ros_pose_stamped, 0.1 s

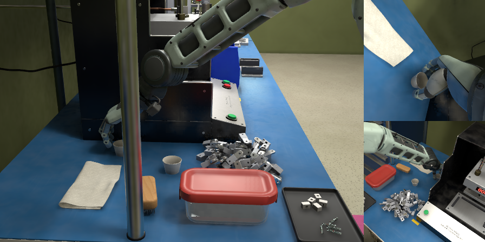R 912 -205 32, 0 -17 -99, 100 -1 0, 50, tips 12 7 105, 18 69 105, 3 70 106, -10 70 102, -23 71 92. Camera 721 669 434, 5 -93 -37, -100 -6 0
pose: {position: {x: 0.9119, y: -0.2051, z: 0.0319}, orientation: {x: 0.707, y: 0.702, z: -0.061, w: 0.061}}
gripper: {position: 0.0499}
thumb: {thumb_x: 0.0123, thumb_y: 0.0073, thumb_z: 0.1047}
index: {index_x: 0.0175, index_y: 0.0694, index_z: 0.1054}
middle: {middle_x: 0.0032, middle_y: 0.0702, middle_z: 0.1057}
ring: {ring_x: -0.0103, ring_y: 0.0696, ring_z: 0.1021}
little: {little_x: -0.0228, little_y: 0.0710, little_z: 0.0915}

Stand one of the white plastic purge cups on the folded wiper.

pose: {position: {x: 0.9118, y: -0.2055, z: 0.0205}, orientation: {x: 0.707, y: 0.702, z: -0.060, w: 0.061}}
gripper: {position: 0.0305}
thumb: {thumb_x: 0.0123, thumb_y: 0.0173, thumb_z: 0.1047}
index: {index_x: 0.0175, index_y: 0.0574, index_z: 0.1054}
middle: {middle_x: 0.0032, middle_y: 0.0582, middle_z: 0.1057}
ring: {ring_x: -0.0103, ring_y: 0.0576, ring_z: 0.1021}
little: {little_x: -0.0228, little_y: 0.0580, little_z: 0.0915}
